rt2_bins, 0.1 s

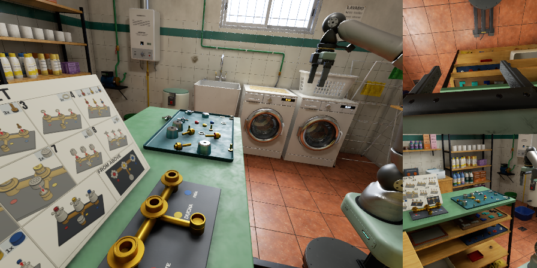R 376 -178 1136, 0 0 -100, 0 100 0, 110. Base. Camera 743 745 1210, 11 -91 -39, -98 -16 8

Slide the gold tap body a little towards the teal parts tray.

0 128 128 128 128 128 128 0 128 128 128
